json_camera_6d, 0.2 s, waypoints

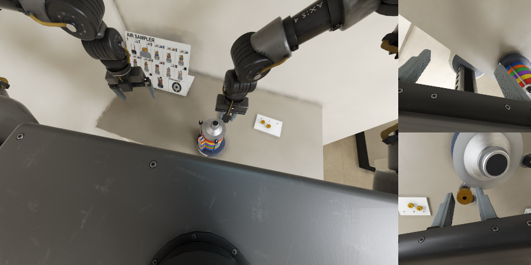R 118 -65 575, 0 40 92, -99 -14 6, 36. L -245 -147 537, 0 40 92, 99 -9 4, 110. Base. Camera 751, 0 -40 -92
{"right": {"position": [0.118, -0.065, 0.575], "rotation": [-0.151, 0.907, -0.394, -0.989, -0.137, 0.063], "gripper": 0.036}, "left": {"position": [-0.245, -0.147, 0.537], "rotation": [-0.100, -0.914, 0.394, 0.995, -0.093, 0.038], "gripper": 0.110}, "base": [0.000, 0.000, 0.000]}

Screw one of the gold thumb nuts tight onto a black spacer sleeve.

{"right": {"position": [0.118, -0.065, 0.575], "rotation": [-0.149, 0.906, -0.396, -0.989, -0.135, 0.063], "gripper": 0.036}, "left": {"position": [-0.245, -0.147, 0.537], "rotation": [-0.101, -0.914, 0.394, 0.995, -0.093, 0.038], "gripper": 0.110}, "base": [0.000, 0.000, 0.000]}
